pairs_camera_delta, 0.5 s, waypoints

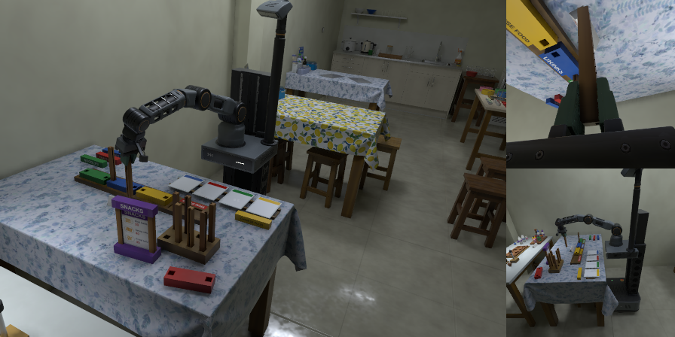R -479 -34 1368, -38 72 59, -61 29 -74, 17. Base. Camera 839, 8 -90 -42

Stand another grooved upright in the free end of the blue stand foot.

position x=-27 y=-36 z=+79 rotation rx=-2.7 ry=+32.0 rz=+14.9 grip=-17 | base forward=+0 left=+0 turn_left=+0.0
